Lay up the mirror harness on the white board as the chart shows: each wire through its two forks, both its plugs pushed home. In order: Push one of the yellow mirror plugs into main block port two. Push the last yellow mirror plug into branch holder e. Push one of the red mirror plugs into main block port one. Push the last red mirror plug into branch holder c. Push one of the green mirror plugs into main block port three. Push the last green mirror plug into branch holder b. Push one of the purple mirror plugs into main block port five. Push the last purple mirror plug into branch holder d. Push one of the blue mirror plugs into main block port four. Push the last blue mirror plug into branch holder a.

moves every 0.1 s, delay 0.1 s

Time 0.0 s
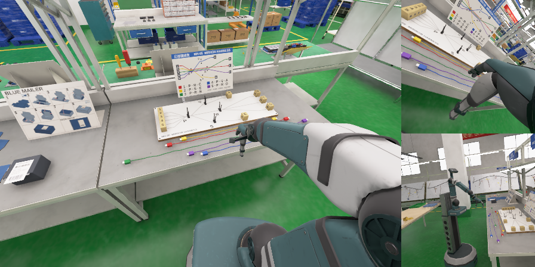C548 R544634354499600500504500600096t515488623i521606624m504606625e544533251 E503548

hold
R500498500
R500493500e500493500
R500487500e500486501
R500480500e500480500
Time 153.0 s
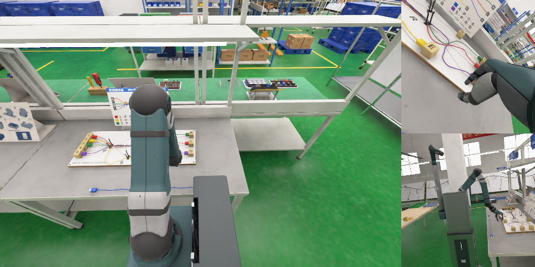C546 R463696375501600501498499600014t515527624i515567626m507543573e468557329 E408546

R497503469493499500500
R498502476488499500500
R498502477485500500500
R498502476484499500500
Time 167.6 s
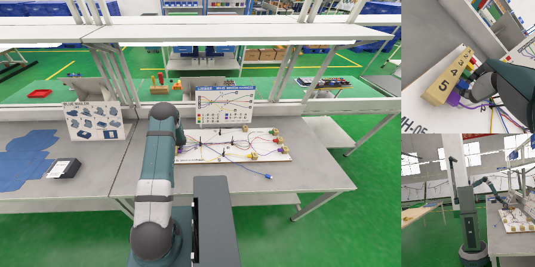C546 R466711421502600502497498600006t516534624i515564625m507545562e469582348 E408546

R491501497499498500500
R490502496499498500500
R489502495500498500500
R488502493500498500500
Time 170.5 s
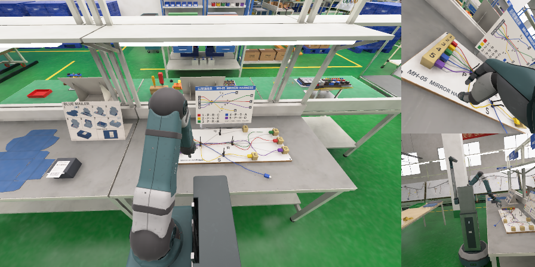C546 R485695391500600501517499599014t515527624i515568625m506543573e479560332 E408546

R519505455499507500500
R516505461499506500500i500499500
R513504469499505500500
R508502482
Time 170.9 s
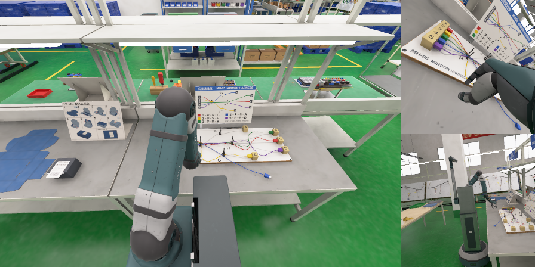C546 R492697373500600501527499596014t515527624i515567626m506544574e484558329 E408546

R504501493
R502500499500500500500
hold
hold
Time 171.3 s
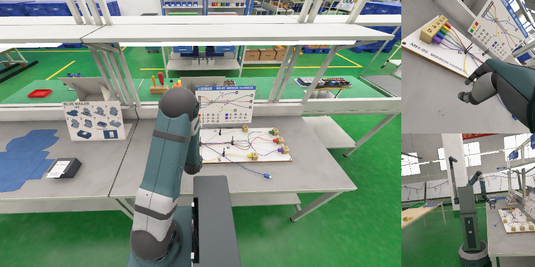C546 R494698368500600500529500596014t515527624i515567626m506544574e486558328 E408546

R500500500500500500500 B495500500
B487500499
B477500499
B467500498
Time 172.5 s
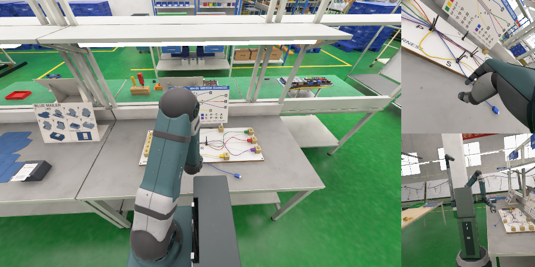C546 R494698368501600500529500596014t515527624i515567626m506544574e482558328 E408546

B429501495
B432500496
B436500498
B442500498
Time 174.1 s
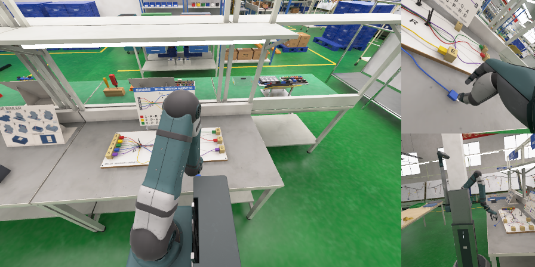C546 R494704369498600501533500595018t515524624i515569626m506544574e487562332 E408546

R499532500501504502500i500501500
R500528500501502501500
R500522500
R500516500
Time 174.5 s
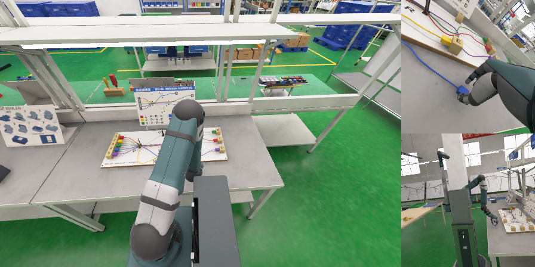C546 R494717369495600502537500593019t515523624i515570626m506544574e490575341 E408546

R500509499
hold
hold
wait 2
Rt500505500i500494500
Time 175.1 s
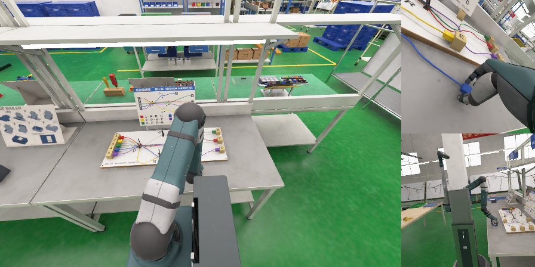C546 R494720368495600502537500593019t515523624i515570626m506544574e491579343 E408546

hold
Rt500505500i500494500
Rt500504500i500494500
Rt500504500i500494500
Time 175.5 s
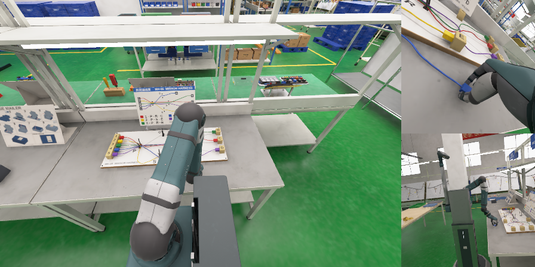C546 R494720368495600502537500593011t515528624i515564626m506544574e491579343 E408546

Rt500501500i500497499
Rt502514496i503485495m500499498
Rt503528489i505472487m500500497
Rt504537482i507465481m500500497
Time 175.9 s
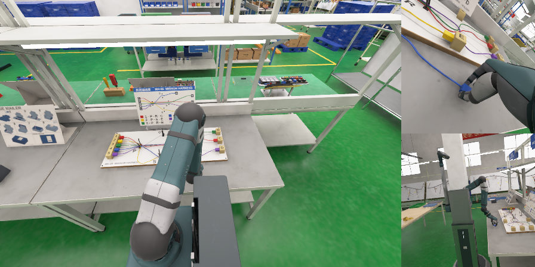C546 R494720368495600502537500593008t515530624i516561626m506544573e491579343 E408546

Rt504536483m500500497
Ri506464480m500500497
Rt506535483m500500497
Rm500500497
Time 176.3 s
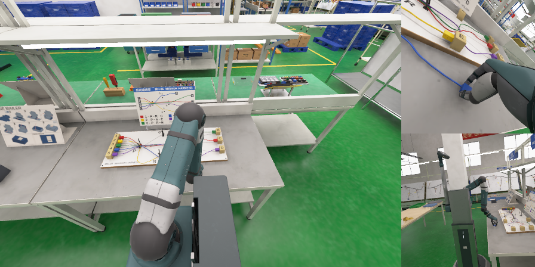C546 R494720368495600502537500593006t514531624i516561625m506544569e491579343 E408546

R499498500
R495486501500499500500m500500497
R488474502500496500500
R475470505499491499500m500500497
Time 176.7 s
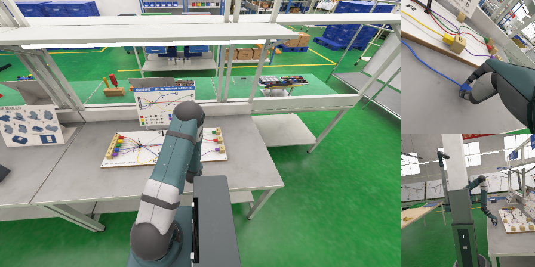C546 R493716369495600502535499593006t515531624i516561625m507544566e490577342 E408546

R463472510499487499500
R454475513500484498500
R451478515500483498500m500501498
R451480514500484498500
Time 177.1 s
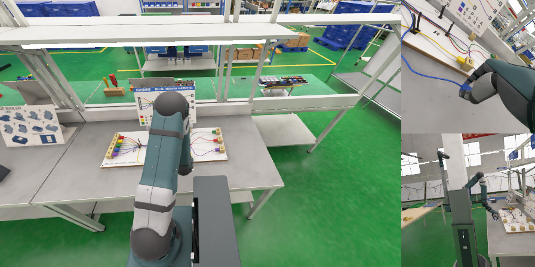C546 R478705373498600501517499599006t515531624i516561625m507544564e479566337 E408546

R452481514499485499500
R457483512499487499500
R465486510500489499500
R479492506
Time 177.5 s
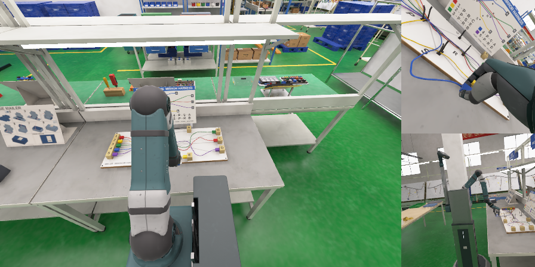C546 R460697378500600500496500600007t515531624i516561625m507545562e467559332 E408546

R491497502500498500500
hold
hold
hold
hold
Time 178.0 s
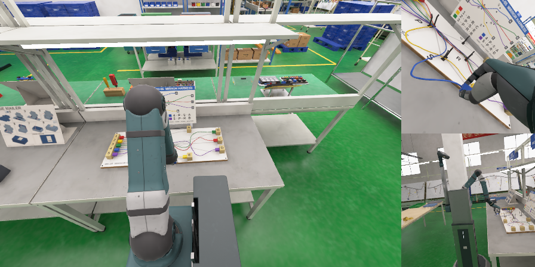C546 R457696379500600500492500600007t515531624i516561625m507545562e464558330 E408546

hold
R499501500
hold
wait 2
B496500501
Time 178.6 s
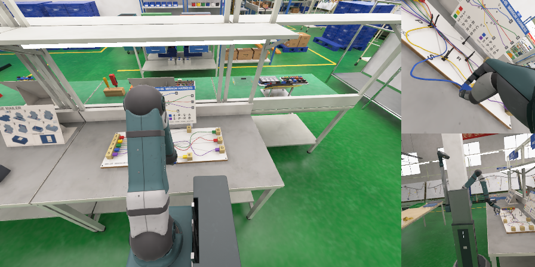C546 R456696379500600500492500600007t515531624i516561625m507545562e464558330 E408546

B484500503
B468500507
R503499500 B455500510
B451500511
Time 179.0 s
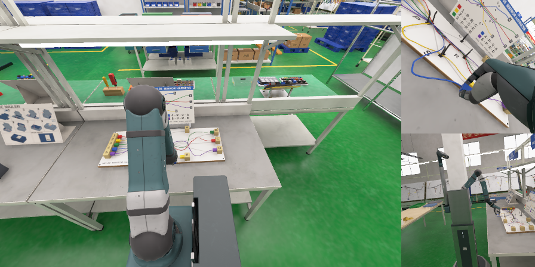C546 R457696379500600500492500600007t515531624i516561625m507545562e462558330 E408546

B455500510
R498500500500500500500 B467500508
B484500504
hold
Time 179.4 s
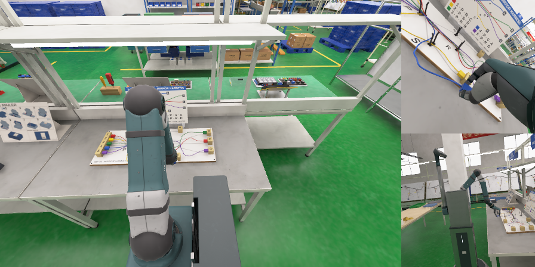C546 R456696379500600500492500600007t515531624i516561625m507545562e462558330 E408546

hold
hold
hold
hold
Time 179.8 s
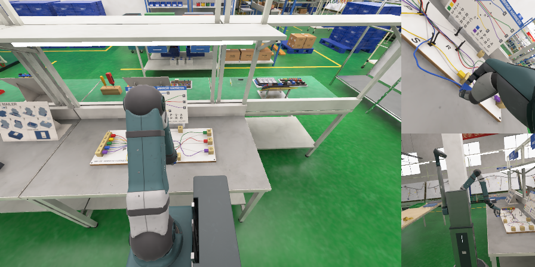C546 R456696379500600500493500600007t515531624i516561625m507545562e464558330 E408546

hold
R497485502
R496469503500499500500
R494455504500498500500
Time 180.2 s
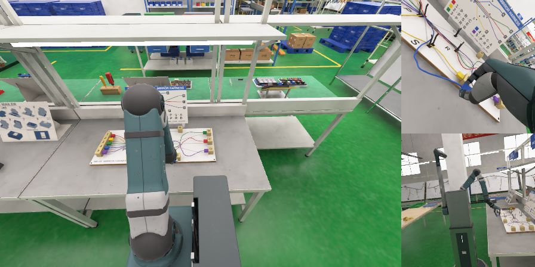C546 R456692380500600500492500600007t515531624i516561625m507545562e464556328 E408546

R492448505500498500500
R492445507500498500500t506536483i507464481
R492444507500498500500
R491444506499498500500
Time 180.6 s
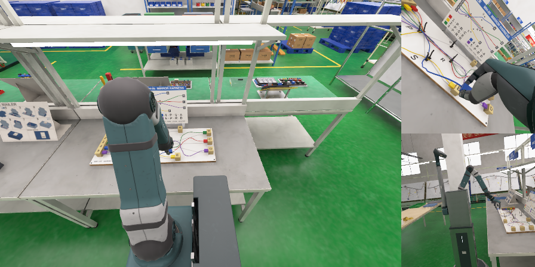C546 R453670382500600501489499599007t515531624i516561625m507545562e464544311 E408546

R491445507499498500500
R494448514
R498454523500500500500
R505468536500502500500
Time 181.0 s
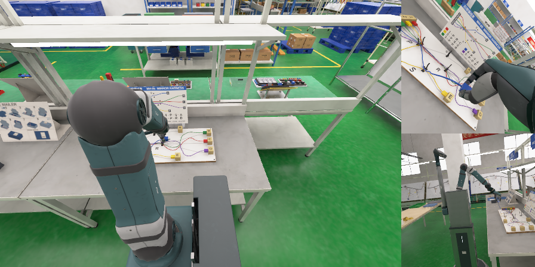C546 R450648387500600500487500599007t516531624i516561625m507545562e465537294 E408546

R511482547500504500500
R514492554500504500500
R514497556500504500500
R511499555501503500500
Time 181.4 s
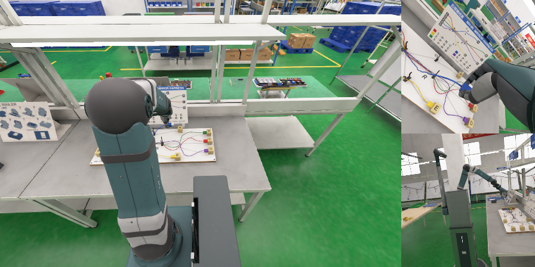C546 R454641406500600500492500600007t516531624i516561625m507545562e466540302 E408546

R509499556501503500500
R505500557
R501500558
R498500557
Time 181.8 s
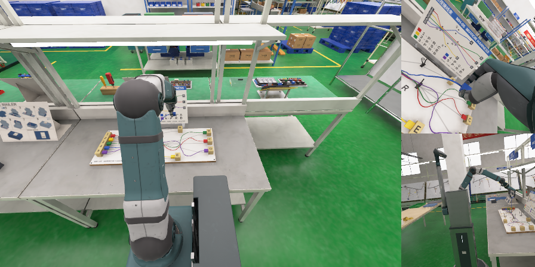C546 R457640430500600499495501600007t516531624i516561625m507545562e466549319 E408546

R495501557
R491501557502499500500
R488501555501498500500
R486501548501498500500
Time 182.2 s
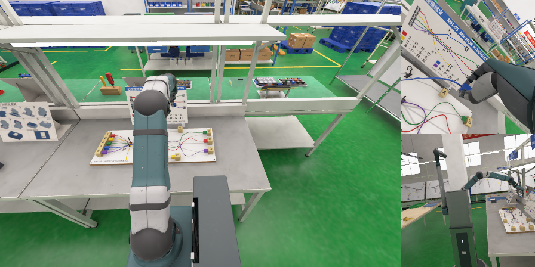C546 R454640453500600499495501600007t516531624i516561625m507545562e465565337 E408546

R486501541502498500500
R488503533506499500500
R492508528511499501500
R499518524512500501500
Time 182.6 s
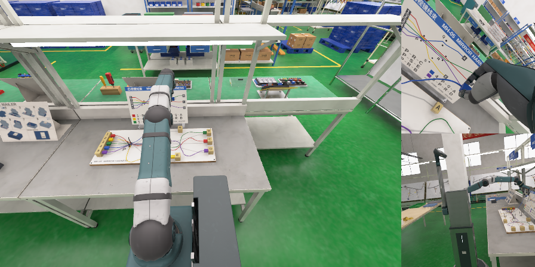C546 R449641469500600503492497600007t516531624i516561625m507545562e462588350 E408546

R507530520510501501500
R513543517508502501500
R515550512505502501500
R509553504502502501500
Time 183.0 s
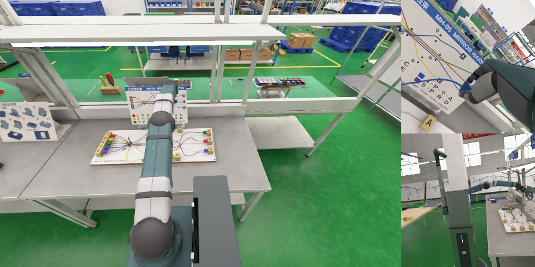C546 R453655478499599516494484599007t516531624i516561625m507545562e463597353 E408546

R499552497499501501500
R491550491496500501500
R486548487493500501500
R484546485493500502500
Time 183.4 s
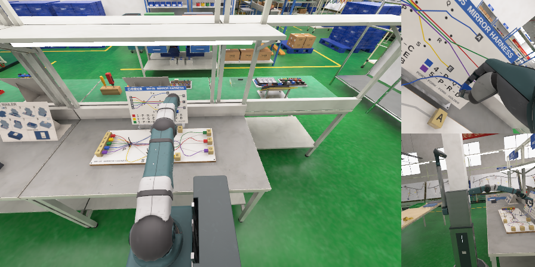C546 R452676476498599512496488599007t516531624i516561625m507545562e463606355 E408546

R483546484494501502500
R484547485495501502500
R486548486496500502500
R490543490499500501500
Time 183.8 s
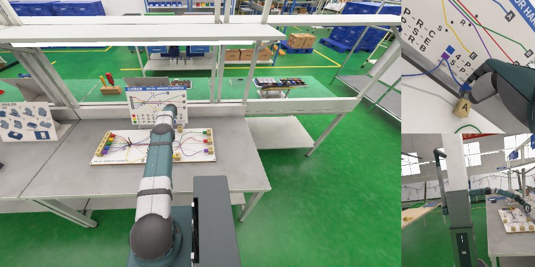C546 R445696470495600504497496600007t516531624i516561625m507545562e460614356 E408546

R495536495502500501500
R501526498503500501500
R504519499503501500500
R504510500
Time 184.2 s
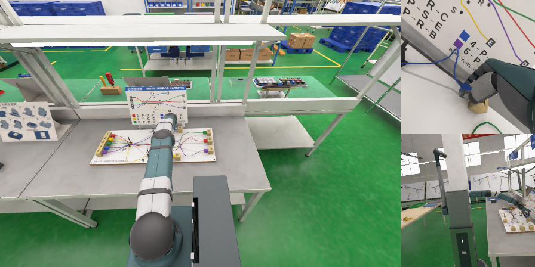C546 R444710468494600506497494600007t516531624i516561625m507545562e459622356 E408546

hold
hold
R500500499500500500500
hold
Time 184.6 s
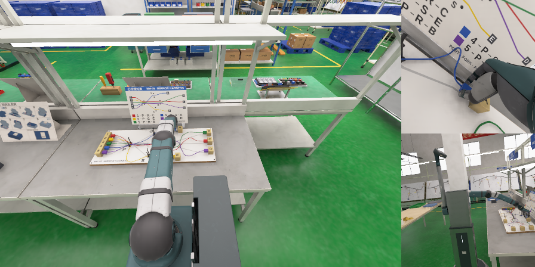C546 R444712468494600507497493600007t516531624i516561625m507545562e460624356 E408546

hold
hold
hold
R501499501
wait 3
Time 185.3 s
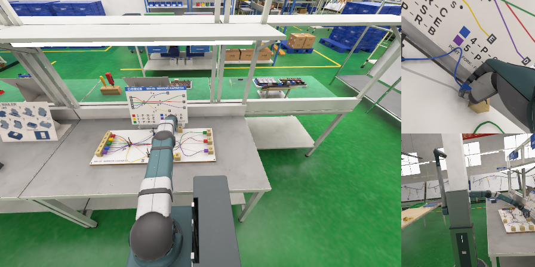C546 R444711468494600507497493600007t516531624i516561625m507545562e460624356 E408546

hold
hold
hold
R501500499500499499500
R501501499500498498500
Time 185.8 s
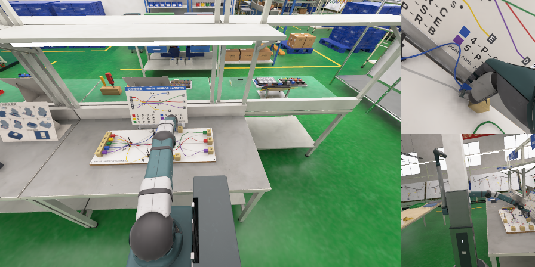C546 R444712468494600507497493600007t516531624i516561625m507545562e460624356 E408546

R502501501497499499500
R503500501494500499500
R505500500
R505499500
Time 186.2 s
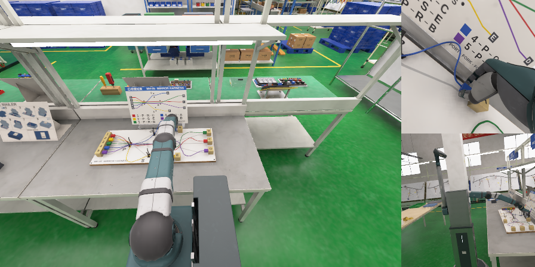C546 R445712468496600502496497600007t516531624i516561625m507545562e460629356 E408546

R504499500500501500500
hold
hold
R504501499
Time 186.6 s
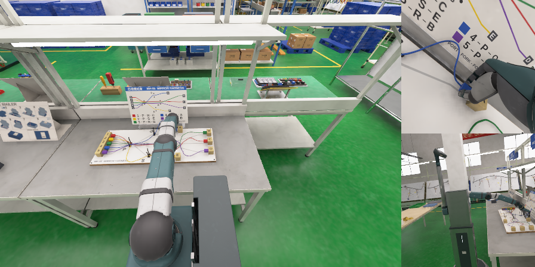C546 R447712468496600501497499600007t517531624i516561625m507545562e461630355 E408546

R506501498500501500500
R509502497t503535483i507464480
R511502497500501500500
R512502496
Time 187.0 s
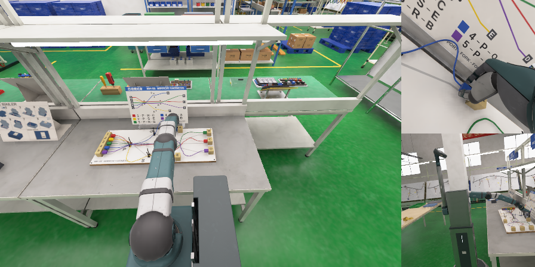C546 R448712467496600502497498600007t517532624i516561626m507545562e461628356 E408546

R513502495499502500500
R514502495
R514502496
hold
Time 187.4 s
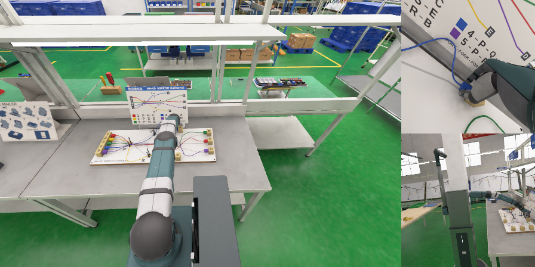C546 R450712467496600502498498600006t517533623i516563626m507545562e462625356 E408546

R512503496
hold
hold
R503501499t499525490i504469487
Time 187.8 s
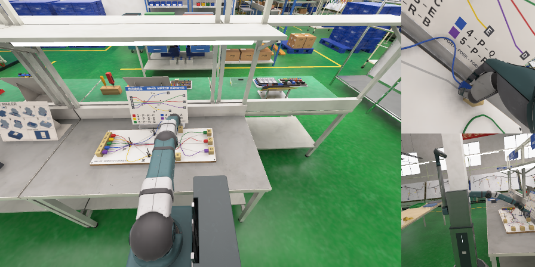C546 R451712467496600502498498600006t520534623i516564626m507545562e463625356 E408546

R498499502499500500500t499509497i501489497
R498499503t500499500i500501500
R499500502500500500500t500498500i499504500
R499500501t500497499i500506500
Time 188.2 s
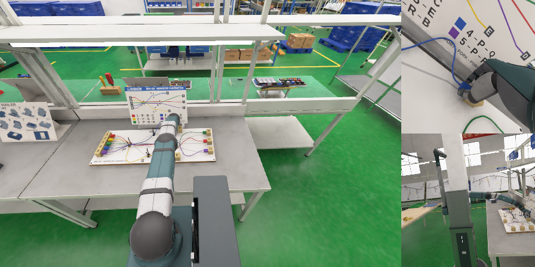C546 R449712468496600501498499600009t520531624i516564626m507545562e462629356 E408546

R499499500501500500500t498485500i500516499m500499505
R499499500503500500500t496469499i499524499m500498507
R499497499504500500500t496470500i499525499m500499508
R500485499501499499500t497482500m500500506
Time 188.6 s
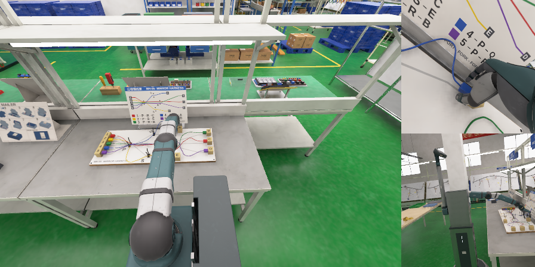C546 R448712468496600503498497600032t518515624i516581626m507544567e461627356 E408546

R501470500497498498500t499494500i500506500m500500505
R501457499496497498500
R501451496497497498500t500501500
R501456484499497498500
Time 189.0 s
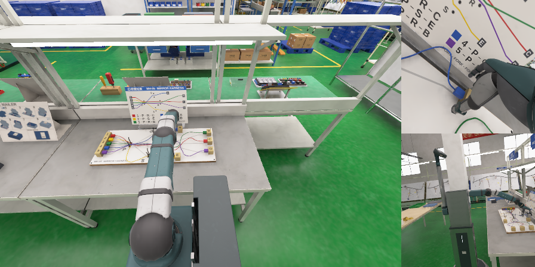C546 R449701467498600502495498600058t515497624i515596625m507543574e461616356 E408546

R501468469499498499500
R502482455499499499500
R502493446
R502499441499499500500
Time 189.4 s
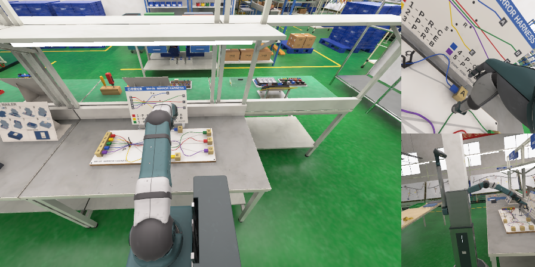C546 R449687456500600501492499600057t515498624i515596625m507543574e462590351 E408546

R501500441
R501501441
R501501442
R502501442499499500500
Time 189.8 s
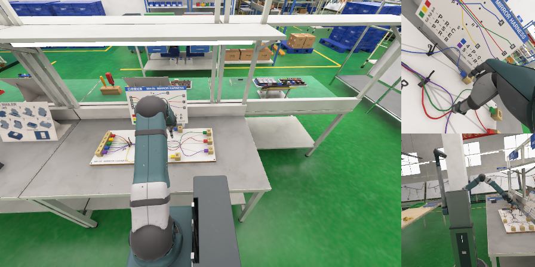C546 R450687432500600501491499600057t515498624i515596625m507543574e462571341 E408546

R502501442
R501500441
R501498442499499500500
R501494443
